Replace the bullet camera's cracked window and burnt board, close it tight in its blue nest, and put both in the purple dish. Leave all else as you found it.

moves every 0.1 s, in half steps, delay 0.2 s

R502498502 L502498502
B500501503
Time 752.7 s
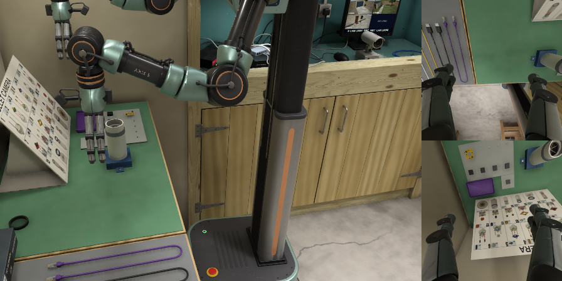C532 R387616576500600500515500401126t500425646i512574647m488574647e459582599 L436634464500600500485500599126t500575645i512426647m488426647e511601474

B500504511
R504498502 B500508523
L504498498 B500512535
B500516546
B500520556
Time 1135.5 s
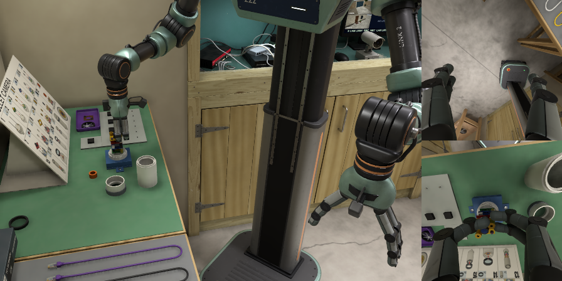C532 R436671527500600504521504402002t500488630i512506629m488510631e475605593 L568634387500600500418500558126t500575645i512426647m488426647e612601447

R500502502
R502502502
R502502502
hold
hold
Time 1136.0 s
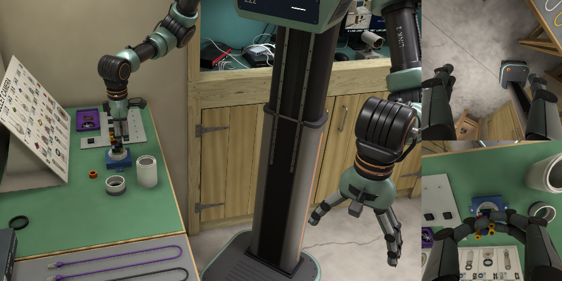C532 R436672527500600504521504402002t500488630i512506629m488510631e476605593 L568634387500600500418500558126t500575645i512426647m488426647e612601447

R500500500500528500500
R500502498500556500500
R500502498500572500500
R500500498500576500500
R498500498500576500500
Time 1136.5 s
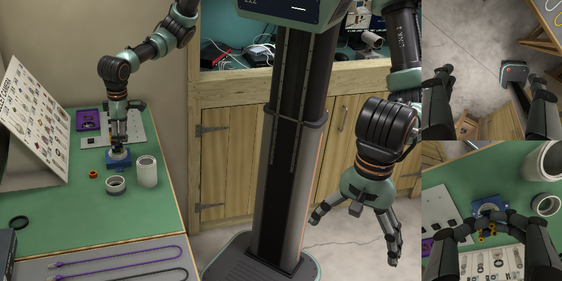C532 R436672526501600504496504400002t500488629i512506629m488510631e475605592 L568634387500600500418500558126t500575645i512426647m488426647e612601447

R498500498500574500500
R498500500500548500500
hold
R500500502500504500500
hold
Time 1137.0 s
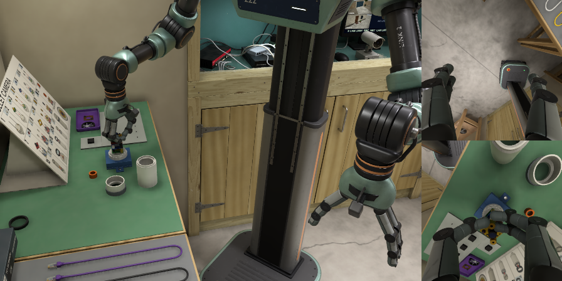C532 R435672526503600503445504417002t500488629i512506629m488510631e474605592 L568634387500600500418500558126t500575645i512426647m488426647e612601447

hold
R500500502500498500500t500503498m500496498
R500500502500496500500t500501499m500499499
R500500502500498500500t500499500i500501500m500501500
R500500502500502500500t500498500i500502500m500502500
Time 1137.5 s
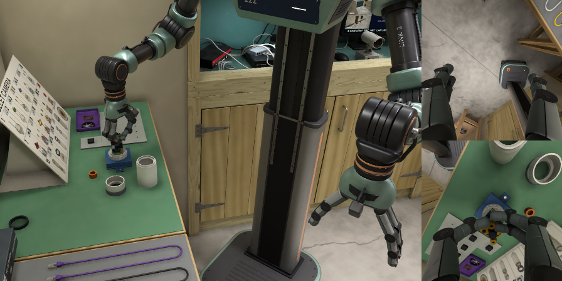C532 R435672526503600503445504416002t500488629i512506629m488510631e475605592 L568634386500600500418500558126t500575645i512426647m488426647e612601447

Rt500496500i500504500m500503500
R502496502498498500500t500495500i500505500m500505500
R502482500498486500500i500507501
R502468498500468502500t500499500i500506501
R503470494500438502500i500505501
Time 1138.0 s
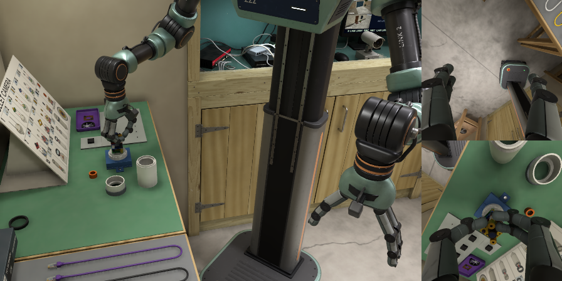C532 R435671526503600503448504415012t500483629i512511629m488515631e474604592 L568634386500600500418500558126t500575645i512426647m488426647e612601447

R503478492498410500500
R501484492498396500500i500501501
R501486492498390500500
R501490492498390500500
R503490492498392500500
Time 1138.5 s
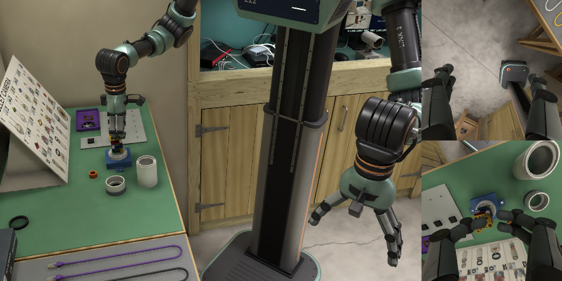C532 R435665523500600502521502402015t500483629i512515630m488516631e473604592 L568634386500600500418500558126t500575645i512426647m488426647e612601447

R503490492498390500500
R503490490498388500500
R501492490498392498500
R501492492500394498500
R501492494500412498500
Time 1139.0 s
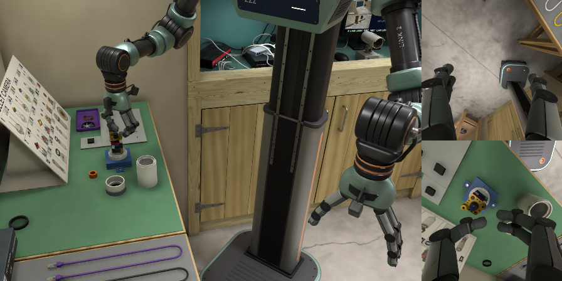C532 R435663521500600500593501462015t500483629i512515631m488516631e473605591 L568634387500600500418500558126t500575645i512426647m488426647e612601447

R500492496500434500500
R500496498500462500500
R502498502
hold
hold
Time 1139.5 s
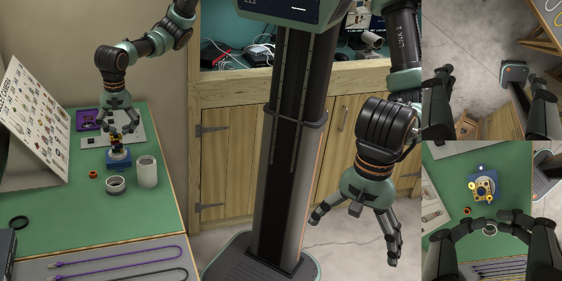C532 R435662519500600500599500511015t500483629i512515631m488516631e473605589 L568634386500600500418500558126t500575645i512426647m488426647e612601447

Rt500500508i500489503m500489503
Rt500513507i500507506m500507506
Rt500515505i500520507m500519507
Rt500518500i500523507m500523507
Rt500511499i500520505m500520505
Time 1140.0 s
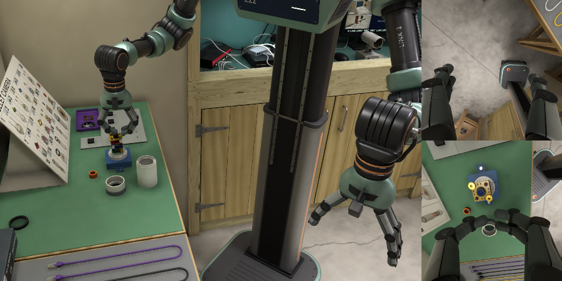C532 R435662520500600501599500511010t500492636i512519636m488519637e473605589 L568634386500600500418500558126t500575645i512426647m488426647e612601447

Rt500506500i500513504m500513504
Ri500511503m500511503
Rt500500501i500509503m500509503
Rt500498503i500509503m500509503
Rt500496505i500508503m500508503
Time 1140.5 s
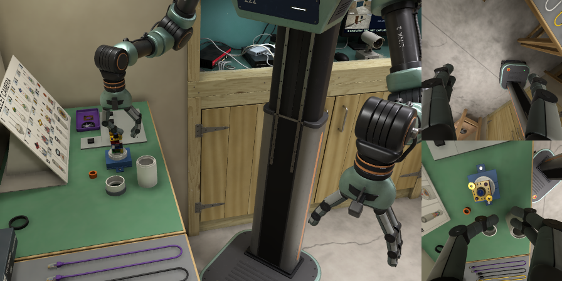C532 R435662520500600501599500511023t500503637i512543643m488543644e473605589 L568634387500600500418500558126t500575645i512426647m488426647e612601447

Rt500496504i500508502m500508502
Ri500506501
Rt500499501
hold
hold
hold
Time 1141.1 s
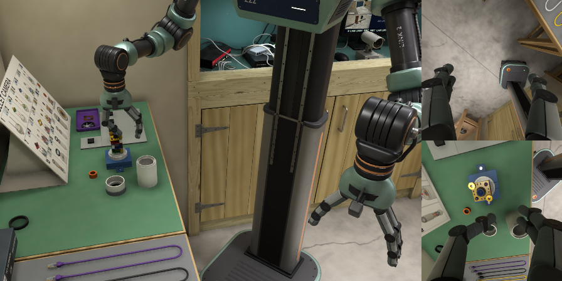C532 R435662520500600501599500511038t500498642i512554646m488554647e473605589 L568634387500600500418500558126t500575645i512426647m488426647e612601447

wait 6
R501502514
R499506526
R497508532
R497508532498500500500
R497506524
R501506514
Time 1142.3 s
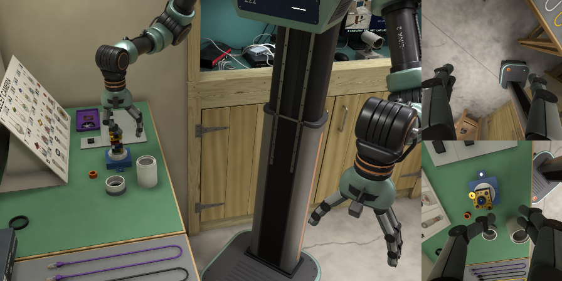C532 R435664525500600500599500511038t500498642i512554646m488554647e471601596 L568634387500600500418500558126t500575645i512426647m488426647e612601447

R501510506
R502516502
hold
R504508502500508500500t500498501
R502508502500546500500t500495503
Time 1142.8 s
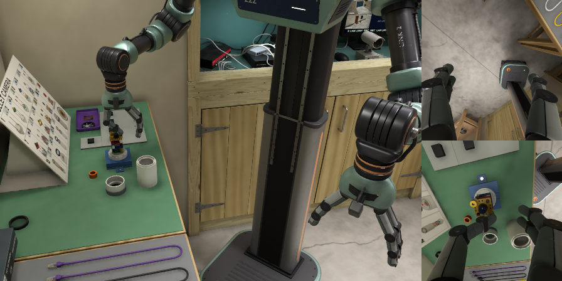C532 R435666527500600500599500511036t500500640i512554646m488554647e471601597 L568634386500600500418500558126t500575645i512426647m488426647e612601447

R502506500500588498500t500493504
R502506500500612498500t500490506
R500508500500618498500t500488507
R498508500500622500500
R498510500500620500500t500489506
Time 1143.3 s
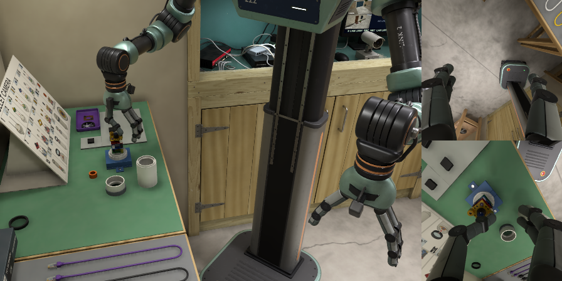C532 R435666526500600500588500453038t500499641i512554646m488554647e471601597 L568634387500600500418500558126t500575645i512426647m488426647e612601447

R496510502500618500500t500489506
R496512502500620498500
R496512504500620498500t500491505
R495512506500620500500t500493504
R497514508500618500500t500495502
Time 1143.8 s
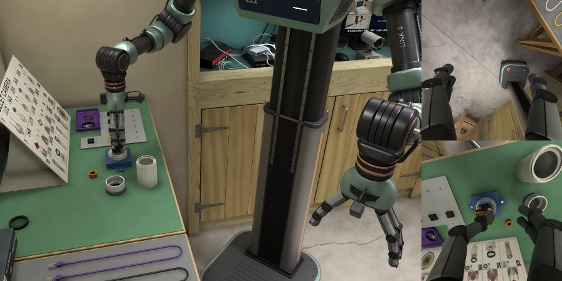C532 R434665525500600500491500400041t500496644i512554646m488554647e471602595 L568634386500600500418500558126t500575645i512426647m488426647e612601447

R497512508500620500500t500496501
R497512508500620498500t500497501
R497510508498620500500
R499510506500620500500
R499510506500618500500t500496503
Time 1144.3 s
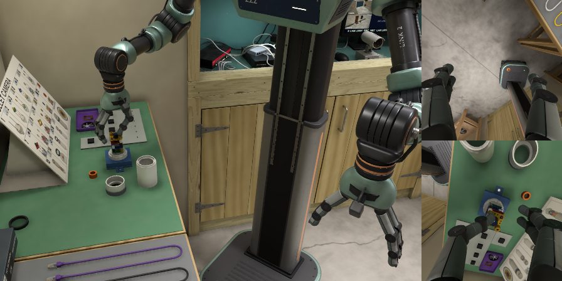C532 R433666526500600500410500457039t500498642i512554646m488554647e470601596 L568634386500600500418500558126t500575645i512426647m488426647e612601447

R499508506500618500500t500495504
R499508508500620500500t500493505
R501508506500620500500t500492506
R501510506500618500500t500491506
R503510506500620500500t500490506
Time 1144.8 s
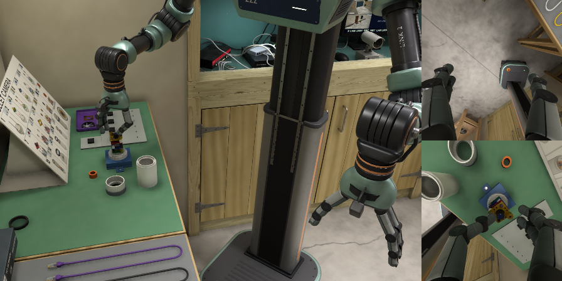C532 R433666527500600500417500556038t500498642i512554646m488554647e470600597 L568634386500600500418500558126t500575645i512426647m488426647e612601447

R503512506500620500500t500488505
R503512506500620498500t500488504
R504510504500612498500t500487503
R504500504500576498500t500487503
R502488502
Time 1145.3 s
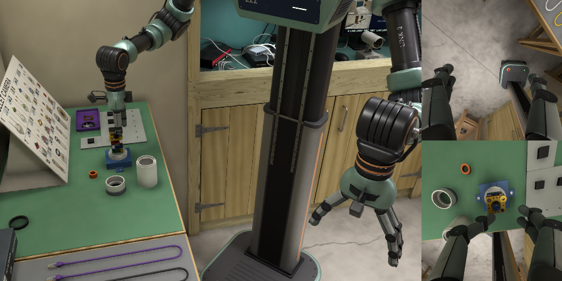C532 R434666527500600500505500600039t500497642i512554646m488554647e470600598 L568634387500600500418500558126t500575645i512426647m488426647e612601447

R502488502t500492503
Rt500504499
Rt500510497
Rt500510497
hold
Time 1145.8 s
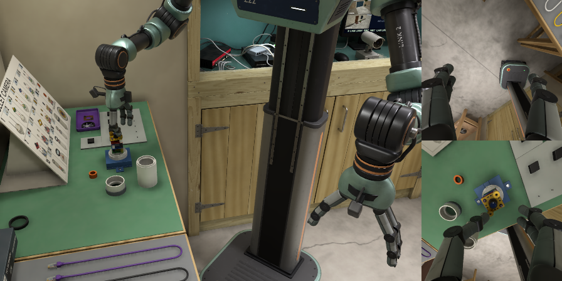C532 R434664527501600500519500598045t500491644i512554646m488554647e469599599 L568634386500600500418500558126t500575645i512426647m488426647e612601447

Rt500503499
hold
hold
hold
hold
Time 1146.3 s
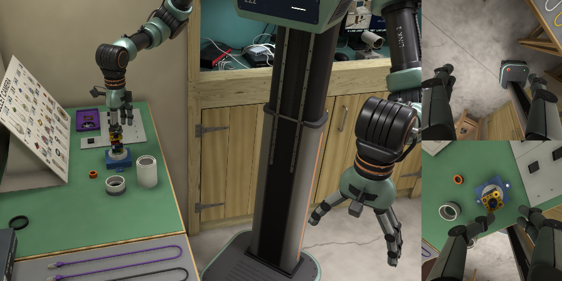C532 R434664527501600500519500598039t500497642i512554646m488554647e469599599 L568634387500600500418500558126t500575645i512426647m488426647e612601447

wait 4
R498500500500454500500
R498502500500408502500
R498502502500384502500
R498500502500382500500
R498498500500382500500
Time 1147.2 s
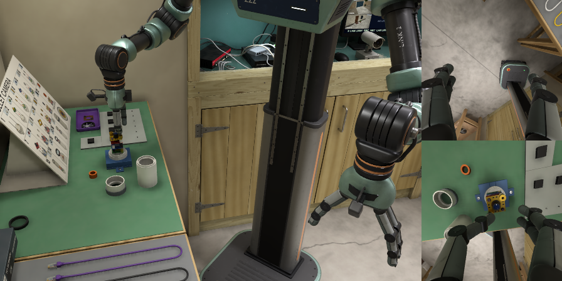C532 R434665527500600500467500595039t500497642i512554646m488554647e470599598 L568634386500600500418500558126t500575645i512426647m488426647e612601447

R500498500500382500500
R500498500500382500500
R500498498500382500500
R500498498500380500500
R502500498500382500500
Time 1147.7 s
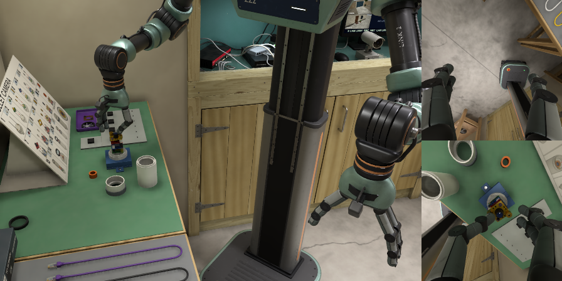C532 R433664527500600500402500518039t500497642i512554646m488554647e469600597 L568634387500600500418500558126t500575645i512426647m488426647e612601447

R502500498500382500500
R504498498500382500500
R504498498500380500500
R504498500500380500500
R504498500500380500500
